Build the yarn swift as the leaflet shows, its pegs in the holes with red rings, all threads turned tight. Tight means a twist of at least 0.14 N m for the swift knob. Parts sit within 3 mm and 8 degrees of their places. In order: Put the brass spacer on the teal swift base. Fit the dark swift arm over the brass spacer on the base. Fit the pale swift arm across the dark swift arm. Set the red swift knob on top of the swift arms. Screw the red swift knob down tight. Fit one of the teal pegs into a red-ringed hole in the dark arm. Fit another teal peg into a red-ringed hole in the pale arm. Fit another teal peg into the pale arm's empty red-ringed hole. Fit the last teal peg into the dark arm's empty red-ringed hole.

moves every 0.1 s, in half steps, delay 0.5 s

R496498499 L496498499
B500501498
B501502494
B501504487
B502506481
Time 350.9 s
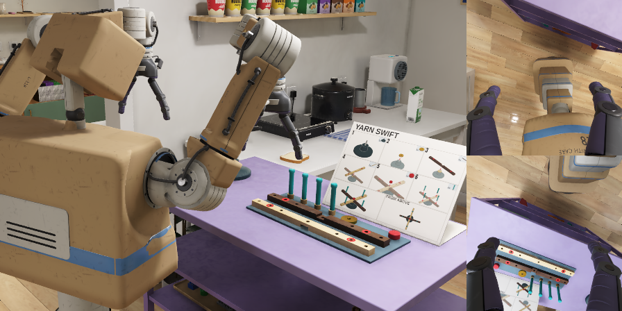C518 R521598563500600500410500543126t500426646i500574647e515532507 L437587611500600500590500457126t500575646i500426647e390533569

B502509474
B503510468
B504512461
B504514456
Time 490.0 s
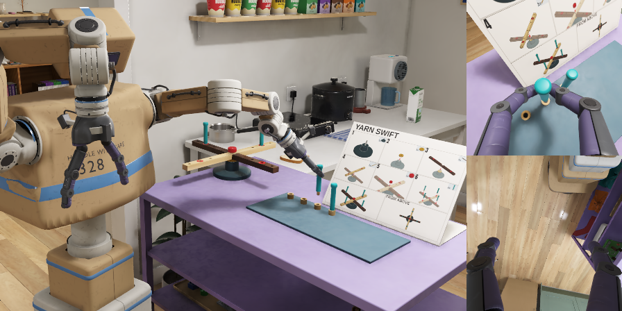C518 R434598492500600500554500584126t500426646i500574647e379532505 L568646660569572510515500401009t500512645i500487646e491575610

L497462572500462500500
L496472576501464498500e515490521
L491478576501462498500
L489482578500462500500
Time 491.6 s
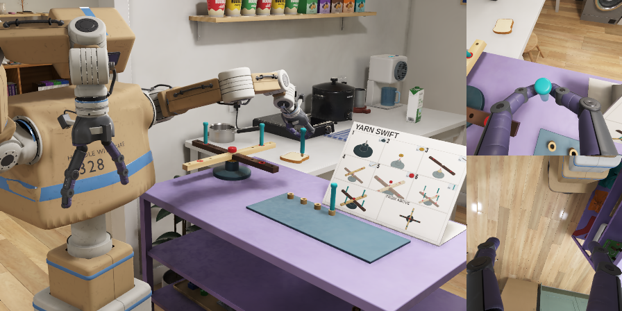C518 R434598492500600500554500584126t500426646i500574647e379532505 L558629713532571562589499455009t500512645i500487646e501570627

L431500539500464500500e507498521
L427498532501464498500e504498514
L423498524501462498500e503498511
L421498515500462500500e502496509
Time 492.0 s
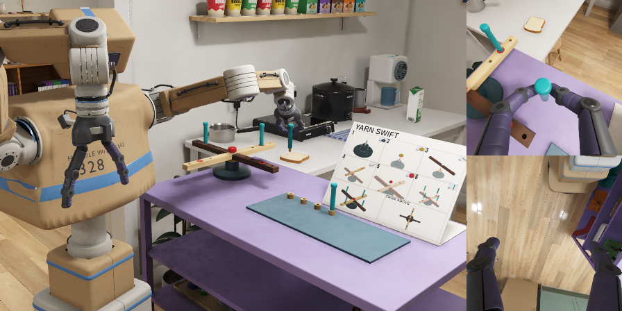C518 R434598492500600500554500584126t500426646i500574647e379532505 L547629726514571569598499481009t500512645i500487646e504569633

L419498509500464500500
L420498503500464500500
L419498498500462500500
L419498492500462500500
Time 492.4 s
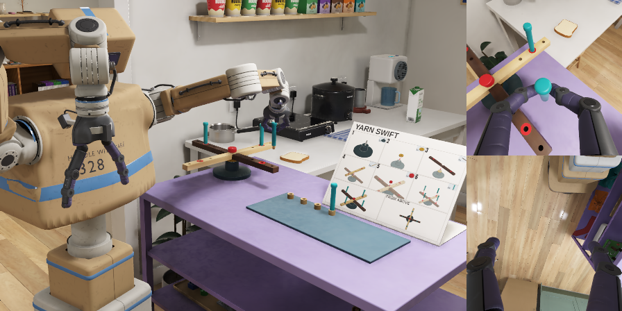C518 R434598492500600500554500584126t500426646i500574647e379532505 L532629734496571570600498508009t500512645i500487646e505569637

L421498486498464499500
L422498482498464499500
L420498480498462499500
L423498477500462500500
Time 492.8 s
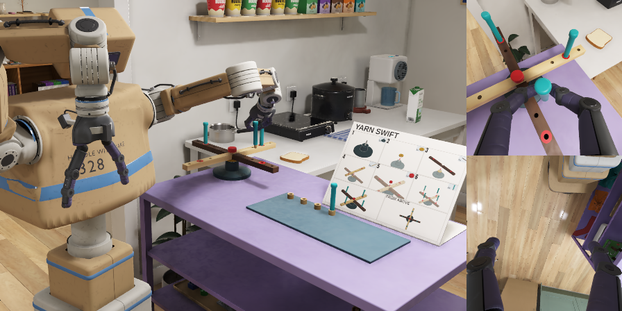C518 R434598492500600500554500584126t500426646i500574647e379532505 L514630735478571566594497535009t500512645i500487646e504567638

L425498473500464500500
L426500469498464499500
L426500467498462499500e493482509
L428502468498464499500e493482509
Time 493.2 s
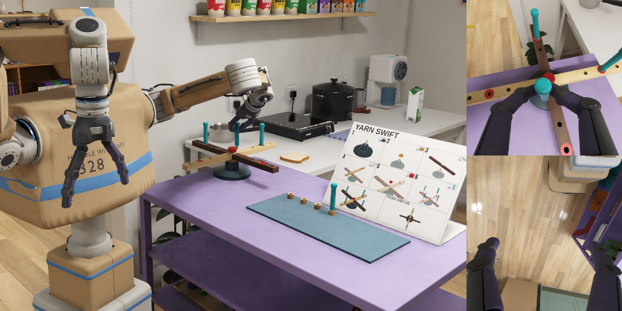C518 R434598492500600500554500584126t500426646i500574647e379532505 L497630732461572557581497559009t500512645i500487646e504565639

L436504468498468499500e496488507
L449506473500472500500e500494508
L467508483500480500500
L480512490499488502500
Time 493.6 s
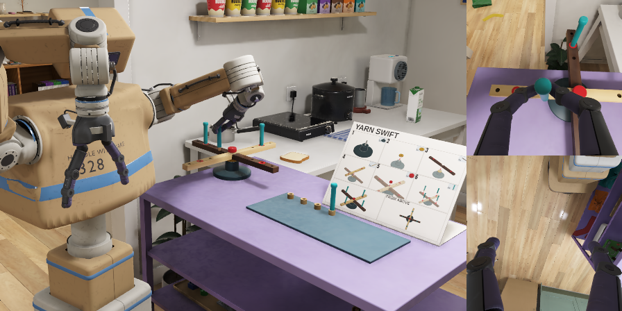C518 R434598492500600500554500584126t500426646i500574647e379532505 L481631726448573544562497578009t500512645i500487646e503562639

L491514495
L496510499
hold
hold
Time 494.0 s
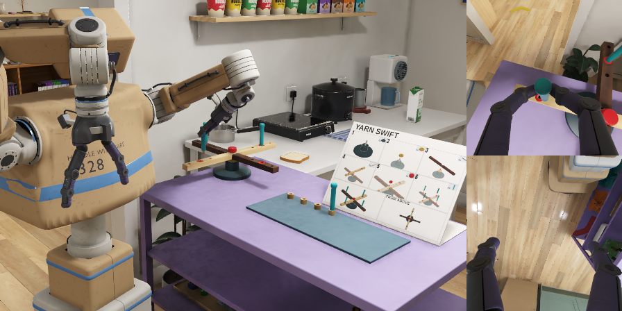C518 R434598492500600500554500584126t500426646i500574647e379532505 L469632719440573531542497590009t500512645i500487646e502560641

L498498499
hold
L498504501
L498512501
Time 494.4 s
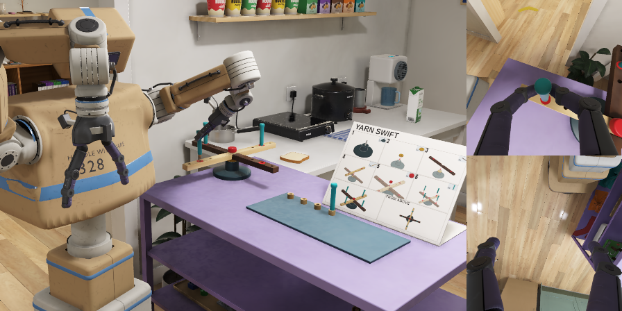C518 R434598492500600500554500584126t500426646i500574647e379532505 L468635718438573529541498591009t500512645i500487646e503562642

L498518501
L498520501
L498514501
hold
L498500499
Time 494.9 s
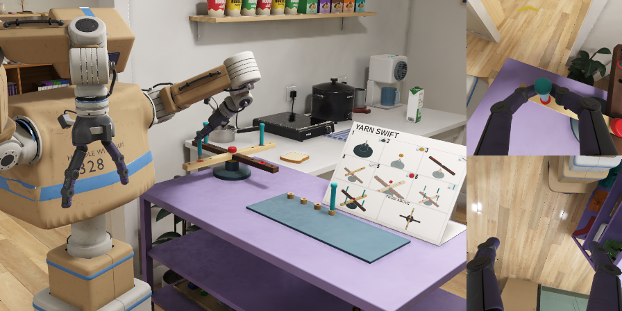C518 R434598492500600500554500584126t500426646i500574647e379532505 L468637718438573530541497591009t500512645i500487646e504563643

hold
hold
L498504501
L498510501
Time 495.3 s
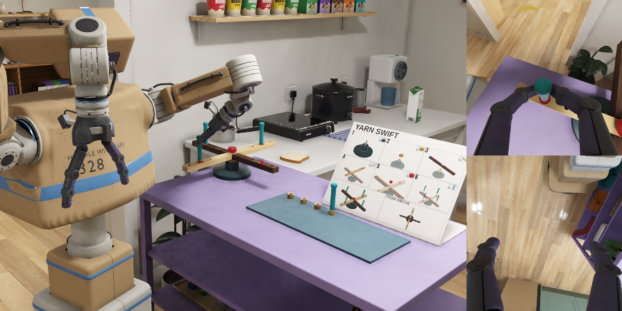C518 R434598492500600500554500584126t500426646i500574647e379532505 L468640719438573530541498591009t500512645i500487646e505564644

L498514499
L498516499
L498518501
L498518501
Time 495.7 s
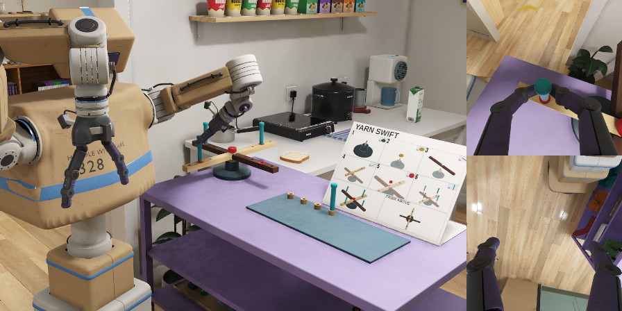C518 R434598492500600500554500584126t500426646i500574647e379532505 L468640719438573530541497591009t500512645i500487646e505564644

L498512501
hold
hold
hold
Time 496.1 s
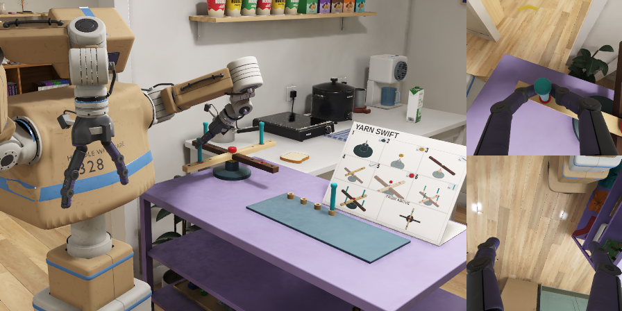C518 R434598492500600500554500584126t500426646i500574647e379532505 L468643719438573530540497591009t500512645i500487646e506566645

hold
hold
hold
hold
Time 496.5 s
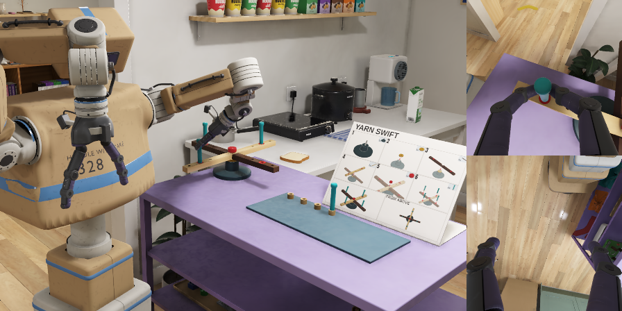C518 R434598492500600500554500584126t500426646i500574647e379532505 L468643718438572530540497591009t500512645i500487646e506567645

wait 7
L499502502
L499494502t500482492i500527487
Lt500494498i500510497
L498498501t500501500i500499500
Lt500503500i500497500
Lt500504499i500496499
